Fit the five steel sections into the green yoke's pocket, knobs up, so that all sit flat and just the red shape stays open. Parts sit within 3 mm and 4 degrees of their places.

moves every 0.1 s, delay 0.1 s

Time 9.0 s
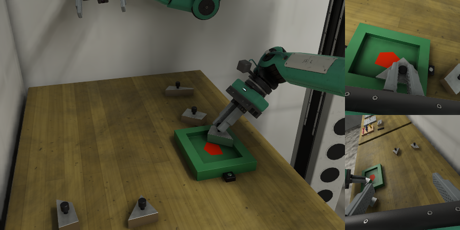C529 R452555495515548413401512489110e529562565 L531617444432569475466500594016e603552375

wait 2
L502499501500500500500
hold
L501500501500500500513
hold
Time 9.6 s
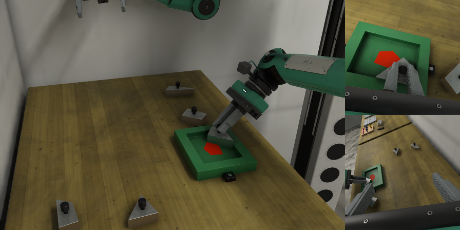C529 R452555495515548413401512489110e529562565 L531618444432569475466500594016e603552376

hold
hold
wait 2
L501495500
L500490499500499500500
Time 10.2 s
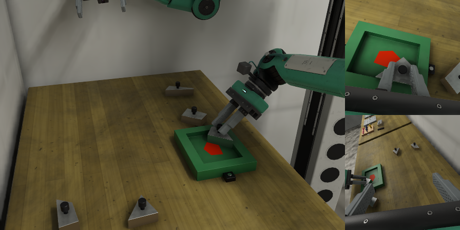C529 R452555495515548413401512489110e529562565 L531618444432569475466500594029e603552376

L498482496500497500500
L494475492500493500500
L489476485500488500500
L486482479500485500518
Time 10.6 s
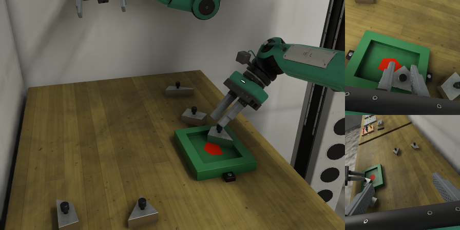C529 R452555495515548413401512489110e529562565 L529610441435570471459499591029e602551374

L483490476500483500500
L482497475500481500500
L483499475499481499500
L484499475500481499500
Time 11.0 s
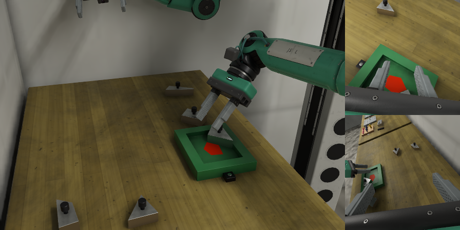C529 R452555495515548413401512489110e529562565 L521607430445570455436499577047e600553376

L483499475500481500500
L483499475500481500500
L483499475500482500500
L483499475500482500500
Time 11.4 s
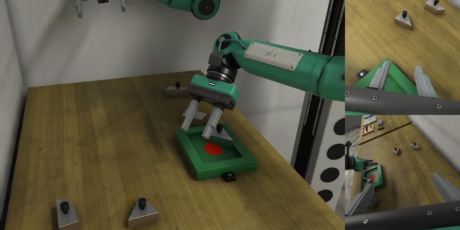C529 R452555495515548413401512489110e529562565 L513607419460571441417500556047e596557380

L483499475500481500500
L483499475500481500500
L483499475500482500500
L483499475500482500500
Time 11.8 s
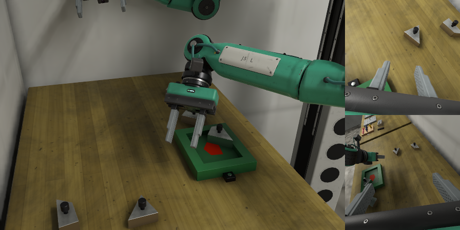C529 R452555495515548413401512489110e529562565 L505607408478571433405500530047e590560385

L483499475500481500500
L483500476500481500500
L483502476500482500500
L483504476500482500500
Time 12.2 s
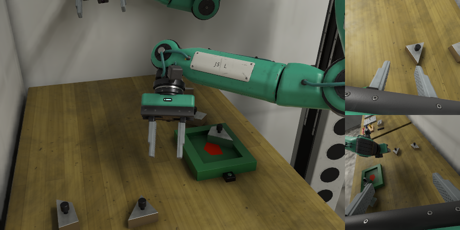C529 R452555495515548413401512489110e529562565 L497607397498571430400500502047e582563390

L483506475500481500500
L484508476500482500500
L486508479500484500500
L488507483500487501500
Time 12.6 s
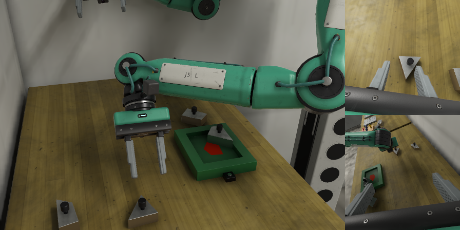C529 R452555495515548413401512489110e529562565 L490611386518572432403501475047e571564395

L493504490500492501500
L497501495500496500500
hold
hold
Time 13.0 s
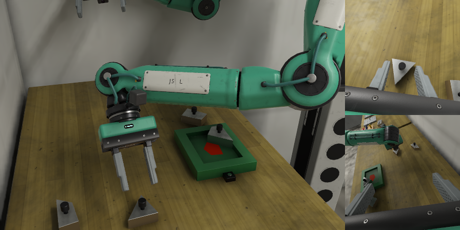C529 R452555495515548413401512489110e529562565 L486613382525572435407501464047e564563398

hold
L502503499
L503507496
L504511494
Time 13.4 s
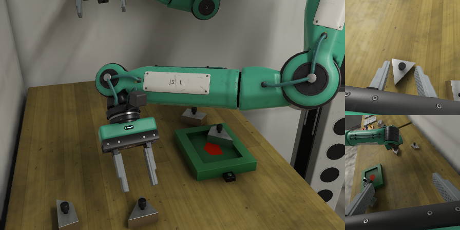C529 R452555495515547413401512489110e529562565 L487614381525572435407501464047e564563398

L504514493499499501492
L504513494
L503510495500500500489
L502507497
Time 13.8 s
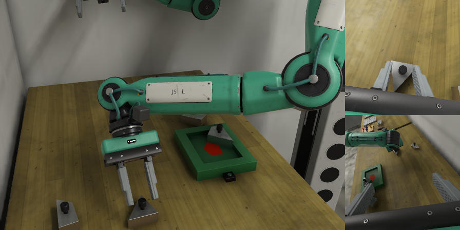C529 R452555495515548413401512489110e529562565 L488620378526571435407500463030e565564398

L501504500
hold
hold
L501498500500500500470
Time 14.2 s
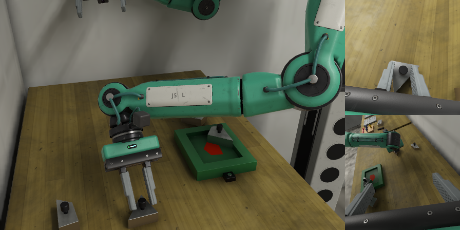C529 R452555495515548413401512489110e529562565 L488622377526571435407500464030e565564398

hold
hold
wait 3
L501495502500502501500
L502489503500504501500
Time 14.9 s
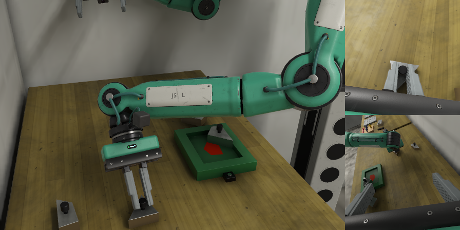C529 R452555495515548413401512489110e529562565 L488621377526571435407501464016e565564398

L503478506499508500500
L505471510499512500500
R502499502 L506472513500516500500
L507478514500518500500
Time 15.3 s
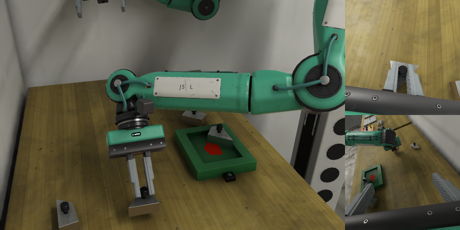C529 R452555494515548413401512489110e529562565 L489614380517572432403500475016e570563394

L507488515499519500500
L506495515499519500500
L506497514500519499500
L506498514500519499500
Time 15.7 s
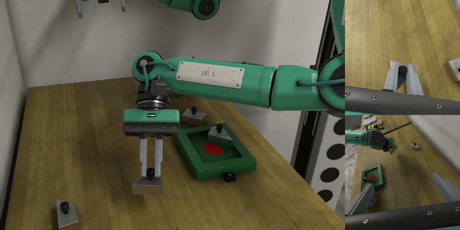C529 R452555495515548413401512489110e529562566 L491609385498571430400500503016e579560387

L507498515500519500500
L507498516500519501500
L507498515500519500500
L507497515500520500500
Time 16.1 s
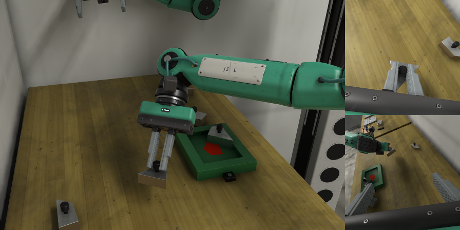C529 R452555495515548413401512489110e529562566 L494609391478572434405500532016e586556380

L507498515500520500500
L507498516499519500500
L507497516499519500500
L507497515500519500500
